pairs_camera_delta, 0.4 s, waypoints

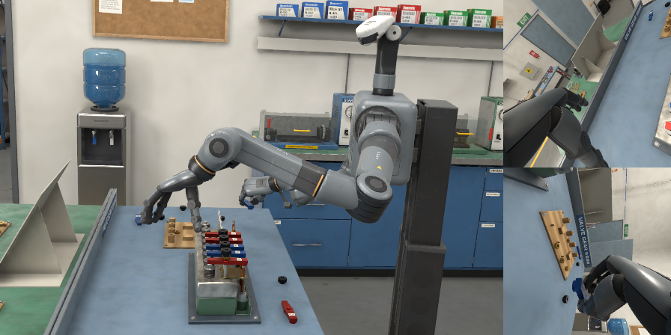R -14 120 2103, -28 51 82, -96 -22 -20, 7, tips 16 30 124, 25 61 125, 6 45 64, -14 43 57. L -178 127 1382, -12 99 7, 92 14 -36, 96, tips 17 13 122, 29 -106 123, 6 -107 125, -18 -107 121. Base. Camera 719, 5 -97 -23

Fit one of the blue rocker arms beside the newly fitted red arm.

R: position x=-18 y=-16 z=-129 rotation rx=+1.4 ry=-25.1 rz=-5.5 grip=-7 thumb thumb_x=+2 thumb_y=+10 thumb_z=-2 index index_x=-1 index_y=-10 index_z=-3 middle middle_x=+0 middle_y=+0 middle_z=+0 ring ring_x=+0 ring_y=+0 ring_z=+0 | L: position x=+0 y=+0 z=+0 | base forward=+0 left=+0 turn_left=+0.0
